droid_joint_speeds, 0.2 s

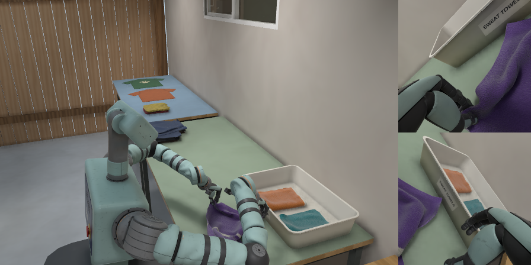R joints 70 36 -53 102 74 -101 86, 544 -39 131, -3 -1 -100, 96 26 -3, 54, tips 13 6 104, 18 73 105, 4 73 105. L joints 58 65 -65 118 61 -92 117, 500 242 39, 0 -1 -100, -96 -30 0, 0, tips 12 -25 104, 18 -38 104, 3 -38 105. Torso joints 226. Base. Camera -46 -943 939, 34 86 -38, 92 -38 -3

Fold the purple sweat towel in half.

[0.02, -0.09, -0.04, -0.07, -0.06, 0.01, 0.02, 0.33, 0.000, 0.000, 0.000, 0.000, 0.000, 0.000, 0.000, 0.000, 0.000, -0.11, 0.22, 0.04, 0.02, -0.10, 0.36, -0.32, 1.00, 0.000, 0.000, 0.000, 0.000, 0.000, 0.000, 0.000, 0.000, 0.000, 0.000, 0.000, 0.000, 0.00]
